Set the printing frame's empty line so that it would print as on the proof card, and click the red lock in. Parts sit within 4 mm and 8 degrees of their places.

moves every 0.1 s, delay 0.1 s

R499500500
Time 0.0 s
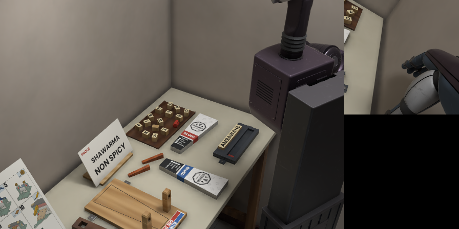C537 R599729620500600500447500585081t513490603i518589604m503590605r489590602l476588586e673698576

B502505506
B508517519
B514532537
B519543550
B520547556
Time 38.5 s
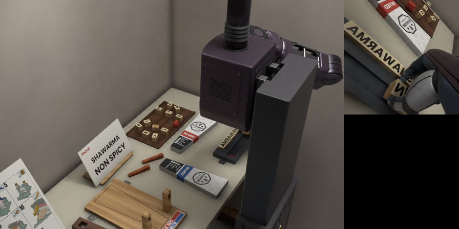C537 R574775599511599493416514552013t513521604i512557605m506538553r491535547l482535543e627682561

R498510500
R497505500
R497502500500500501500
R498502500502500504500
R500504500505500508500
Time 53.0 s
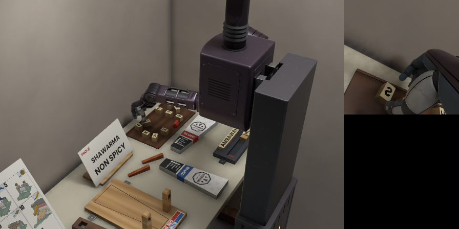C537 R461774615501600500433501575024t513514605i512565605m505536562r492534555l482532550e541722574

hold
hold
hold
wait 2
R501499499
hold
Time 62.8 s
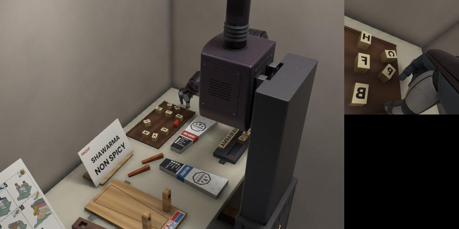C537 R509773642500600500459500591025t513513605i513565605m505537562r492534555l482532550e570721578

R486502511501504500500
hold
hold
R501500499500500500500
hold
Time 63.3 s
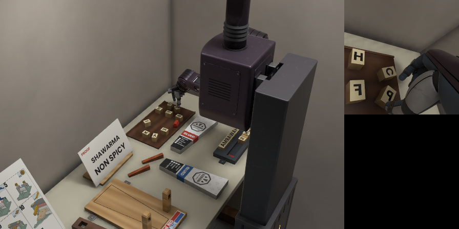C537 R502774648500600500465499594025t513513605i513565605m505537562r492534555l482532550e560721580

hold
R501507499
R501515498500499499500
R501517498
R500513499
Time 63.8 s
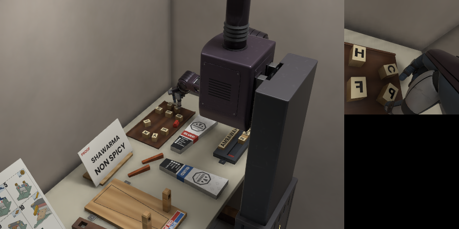C537 R503777648500600500465500594025t513513605i513565605m505537562r492534555l482532550e559721580

R500507499
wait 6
R500499499
hold
hold
hold
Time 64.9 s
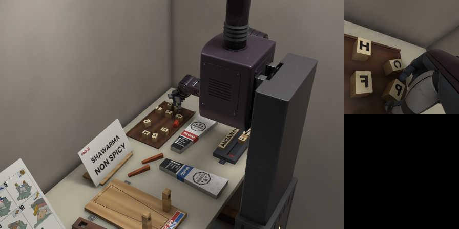C537 R503781648500600500465500594025t513513605i513565605m505537562r492534555l482532550e558721580

R500500499t500506499i500496500
R500501499
Rt500505500i500496500
Rt500504500i500496500
Ri500496500
R500498499t500504500i500496500
R500490499i500496500
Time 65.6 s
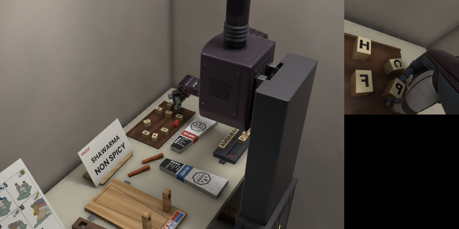C537 R503781648501600500465500594016t513520604i513560605m505537562r492534555l482532550e558721580

R501481499t500501500i500498500
R504473495497498499500t500506499i501493499m500500499r500500499l500501499
R511472489494495498500t500511497i501489497m500500497r500500497l501500498
R523480478491491496500t501513496i502487496
R534492467489489495500t501514496i501486496m500500497l501500498
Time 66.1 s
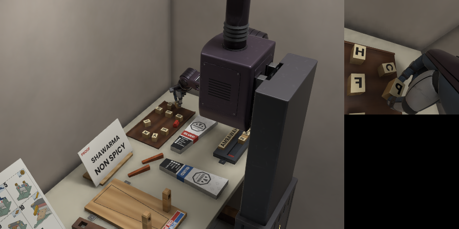C537 R505772646502600497462504592014t513521604i513558605m505537561r492534554l482533549e563720581

R540499460488488494500m500500497r500500498l500500498
R540500459489488494500r500500498
R540501460491488495500m500500497r500500498l500500498
R540501459493488496500
R542501458496488497500m500500498r500500498l500501498
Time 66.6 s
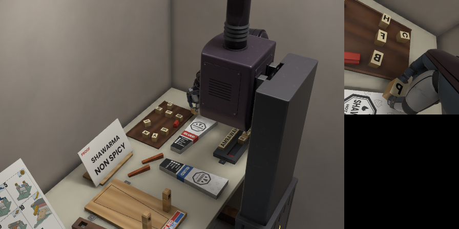C537 R523770628513597481446523581013t513522604i512557605m505537557r492534551l482533546e584717577

R542501458498488497500m500500498r499500498
R541501459499488499500
R540501459500488501500
R541500459502488503500m500501498r500501499l500501499
R541500458503488504500
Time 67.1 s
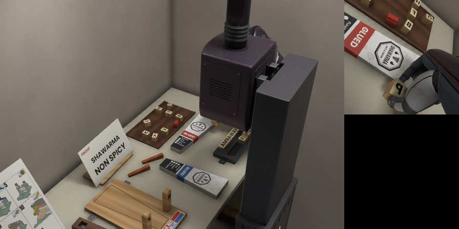C537 R544770608519596482431527567013t513522604i512557605m505537554r491534549l482534544e607708565

R540500459504489505500
R538502461504489505500
R530506470504492505500r500501499l500501499
R520510479503494504500
R509508490
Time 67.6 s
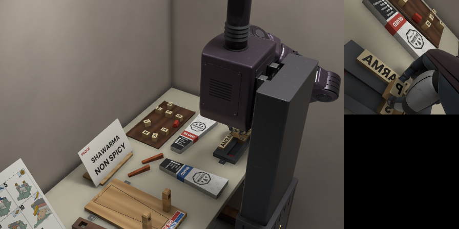C537 R564771589514599491418516555013t513522604i512557605m505538552r492535548l482535543e624690549

hold
hold
hold
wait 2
R498501500
R497501500
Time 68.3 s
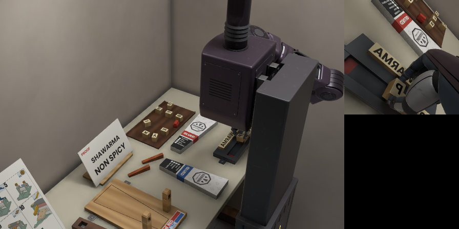C537 R566773587512599493416514553013t513522604i512557605m505538552r492536547l482535542e626688547

hold
hold
hold
R499505500499499501500
R500511500498498502500
R499512501
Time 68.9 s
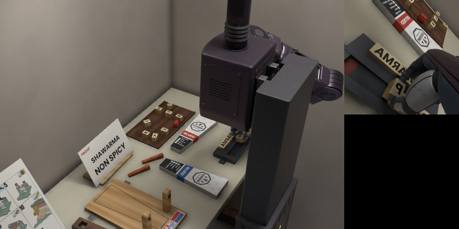C537 R566775587511599492416514552013t513522604i512557605m505538552r492536547l482535542e625689548

R499510501
R497505501499500500500
R497502500500500501500
R498502500502500504500
R501505499505500507500
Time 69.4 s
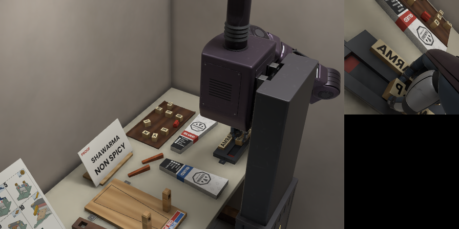C537 R566778587509599491415512551013t513521604i512557605m505538552r492536547l482535542e625690552

R502506499506500508500
R503505500505500507500
R502503500503500504500
R500502500501500502500
R499501499
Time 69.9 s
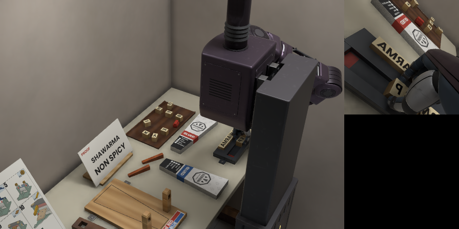C537 R567780588499600498414500552013t513521604i512557605m505538552r492536547l482535542e625688552

hold
R499500500
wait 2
R499499500t500507499i501493499
Rt500501500i500499500
R499498500t500498500i500502500
R498497500t500496500i500504500
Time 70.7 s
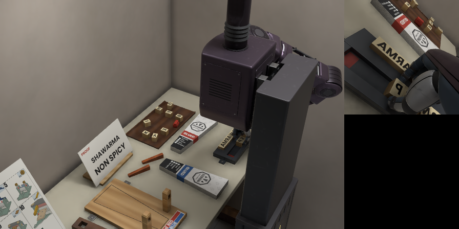C537 R567780588498600498414499552014t513521604i512557605m505538552r492536547l482535542e625688552

R498492499t500493500i500507500m500499502r500500501l500500501
R497487500m500500505r500497503l501497503
R489483503500496500500t500496500m500500505r500499505l500499504
R478483507500492500500m500500505r500499503l501498505
R463488513500488499500m500500505r500500502
